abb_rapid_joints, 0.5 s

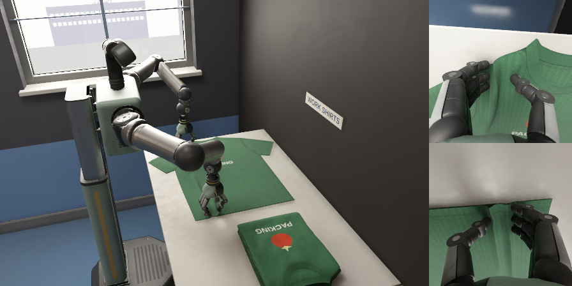R joints 102 64 -126 126 -67 -10 -32, 377 -320 819, -1 -1 -100, -100 0 1, 35, tips 0 -26 144, 23 27 146, 0 27 146, -23 27 146. L joints 100 58 -124 127 -66 -10 -25, 378 282 818, -1 0 -100, 100 -1 -1, 36, tips 0 27 144, 23 -28 146, 0 -27 146, -23 -27 146. Torso joints 712. Base. Camera 61 -1543 1874, 23 84 -49, 96 -27 -2
T_ROB_R: MoveAbsJ [102.4,64.2,-126.4,126.2,-66.7,-10.0,-31.8], vmax, fine, tool0;
T_ROB_R: g_MoveTo 35.2;
T_ROB_R: Set_thumb [0.0,-25.9,144.0];
T_ROB_R: Set_index [23.0,26.7,146.1];
T_ROB_R: Set_middle [0.0,26.9,146.1];
T_ROB_R: Set_ring [-23.0,27.2,146.0];
T_ROB_L: MoveAbsJ [100.4,57.9,-124.4,127.2,-66.3,-10.2,-25.4], vmax, fine, tool0;
T_ROB_L: g_MoveTo 36.2;
T_ROB_L: Set_thumb [0.0,26.9,144.1];
T_ROB_L: Set_index [23.0,-27.9,146.5];
T_ROB_L: Set_middle [0.0,-27.0,146.0];
T_ROB_L: Set_ring [-23.0,-27.3,146.0];
Set_torso [711.7];
Set_base [0.0,0.0,0.0];

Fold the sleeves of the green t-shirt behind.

T_ROB_R: MoveAbsJ [102.2,64.3,-126.4,126.3,-66.5,-10.4,-31.9], vmax, fine, tool0;
T_ROB_R: g_MoveTo 53.0;
T_ROB_R: Set_thumb [0.0,-36.2,145.2];
T_ROB_R: Set_index [23.0,33.8,147.3];
T_ROB_R: Set_middle [0.0,34.2,146.4];
T_ROB_R: Set_ring [-23.0,34.2,146.3];
T_ROB_L: MoveAbsJ [100.3,57.9,-124.5,127.3,-66.2,-10.7,-25.2], vmax, fine, tool0;
T_ROB_L: g_MoveTo 53.3;
T_ROB_L: Set_thumb [0.0,36.9,145.5];
T_ROB_L: Set_index [23.0,-32.1,147.0];
T_ROB_L: Set_middle [0.0,-35.2,147.2];
T_ROB_L: Set_ring [-23.0,-34.3,147.1];
